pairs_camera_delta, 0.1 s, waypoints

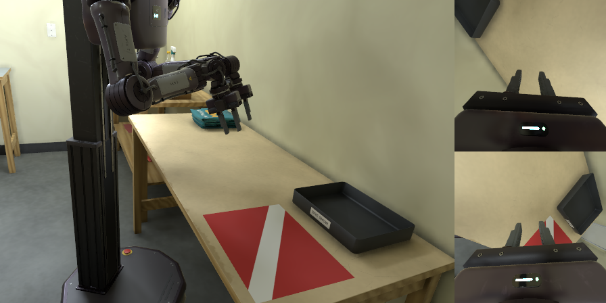R 18 -78 1151, 31 91 27, 91 -20 -37, 36. L 64 -128 1291, 28 94 20, -91 20 36, 36. Base. Camera 1346, 9 -93 -36

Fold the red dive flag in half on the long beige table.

R: position x=+0 y=-1 z=+1 rotation rx=-0.1 ry=-0.2 rz=-0.9 | L: position x=-1 y=+0 z=+0 rotation rx=-0.1 ry=-0.1 rz=+0.0 | base forward=+38 left=-41 turn_left=-6.4
